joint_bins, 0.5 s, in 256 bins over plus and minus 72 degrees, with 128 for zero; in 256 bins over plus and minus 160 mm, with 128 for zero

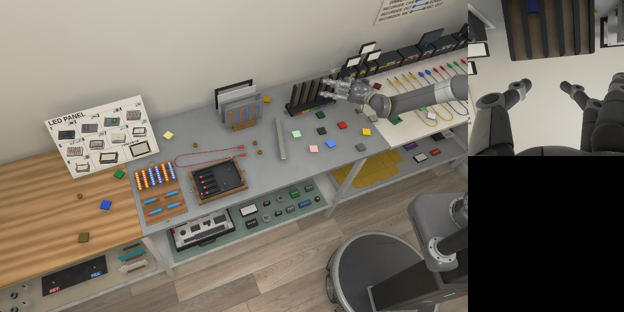R joints -4 35 27 115 21 -47 -89, 734 334 265, 86 42 -29, -39 91 15, 56, tips 0 -41 176, 30 122 159, 0 38 178, -30 120 161. Torso joints 794. Base. Camera -352 884 1334, 54 -2 -84, -4 -100 0

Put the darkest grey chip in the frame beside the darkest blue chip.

116 103 116 130 136 182 107 95 128 128 128 128 128 128 128 128 128 128 129 128 128 128 128 128
